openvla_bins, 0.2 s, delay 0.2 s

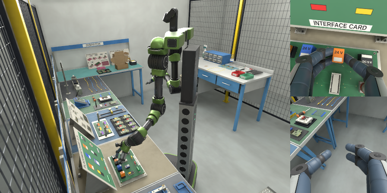R 33 -161 2172, -64 34 69, 58 -37 72, 30, tips 0 -24 145, 12 23 146, -12 23 146. L -196 451 1286, -49 87 3, -48 -30 82, 14, tips 0 15 144, 12 -16 146, -12 -16 146. Base. Camera 1866, -5 -90 -43

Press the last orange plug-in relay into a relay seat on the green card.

128 128 128 128 128 128 61 128 128 128 128 128 128 128 128 128 126 120 122 128 128 128 1 128 128 128 128 128 128 128 128 128 128 128 128
